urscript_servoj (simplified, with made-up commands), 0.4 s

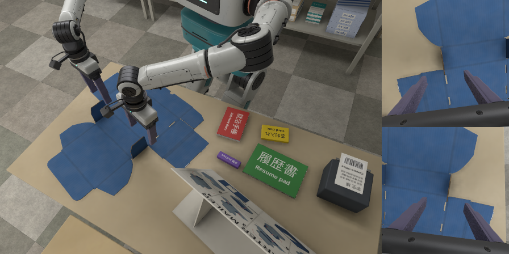R joints 92 28 -94 76 -84 82 -133, 554 -126 109, 3 12 -99, 2 -99 -12, 90. L joints 106 25 -116 78 -68 69 -133, 552 124 108, 3 -12 -99, 1 -99 12, 90. Torso joints 341. Base. Camera 737 596 823, -36 -42 -83, -70 71 -6
right: servoj([1.6128, 0.4845, -1.6385, 1.3343, -1.4655, 1.4264, -2.3164])
right: rq_move(75)
left: servoj([1.8471, 0.4334, -2.0228, 1.3548, -1.1862, 1.2026, -2.3235])
left: rq_move(76)
set_torso([0.341])
set_base([0.000, 0.000, 0.0000])

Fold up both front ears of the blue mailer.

right: servoj([1.6169, 0.5948, -1.6553, 1.5578, -1.4720, 1.4448, -2.2025])
left: servoj([1.9059, 0.5210, -2.0737, 1.5734, -1.2058, 1.1812, -2.2155])
set_base([0.000, 0.000, -0.0001])
